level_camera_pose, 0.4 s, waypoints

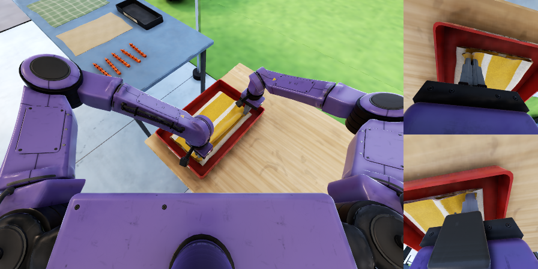R 227 638 441, 1 100 0, 74 -1 -67, 0. L -10 603 205, 0 100 0, -74 0 67, 4. Base. Head 0 64. Camera 664, 0 90 44, 100 0 0
R557660360501600500574499433000 L498651301500600500426500567004 B500500500 E500500

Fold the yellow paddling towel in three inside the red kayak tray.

L497650301500600500426500567005
